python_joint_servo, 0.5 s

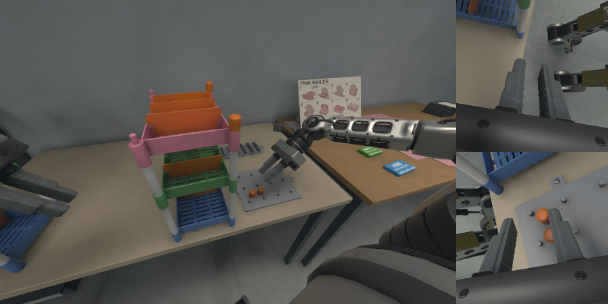R joints 94 91 -110 103 -45 63 -69, 363 -330 107, 12 72 -69, 91 -37 -22, 36. L joints 99 55 -81 112 126 -78 134, 368 110 265, -14 -56 -82, -97 25 -1, 16. Torso joints 343. Base. Head -30 37. Camera 115 -44 470, 69 -40 -61, -50 -86 0
right.servo_j([1.635, 1.592, -1.922, 1.804, -0.783, 1.096, -1.207])
right.gripper.move(0.036)
left.servo_j([1.730, 0.960, -1.420, 1.957, 2.193, -1.357, 2.343])
left.gripper.move(0.016)
torso.move(0.343)
base.move(0.000, 0.000, 0.000)
head.move(-0.527, 0.650)

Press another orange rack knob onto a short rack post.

right.servo_j([1.616, 1.560, -1.913, 1.854, -0.938, 1.046, -1.377])
